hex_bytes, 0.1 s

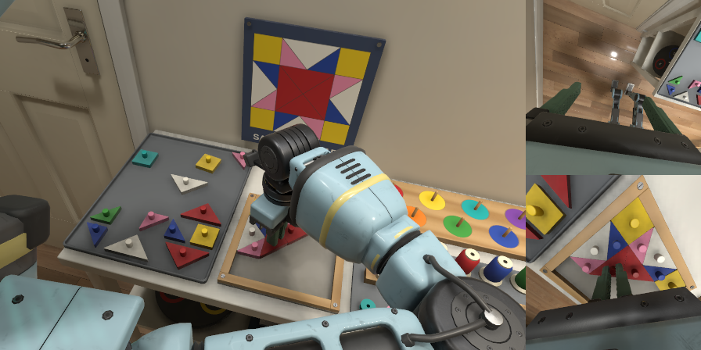R 58 549 396, -1 100 0, 62 0 78, 11. L -542 338 475, 0 100 0, 99 0 -14, 110. Camera 579, 4 70 71, 100 -6 0

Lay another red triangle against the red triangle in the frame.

800800800800800800CB9800800800800800800000
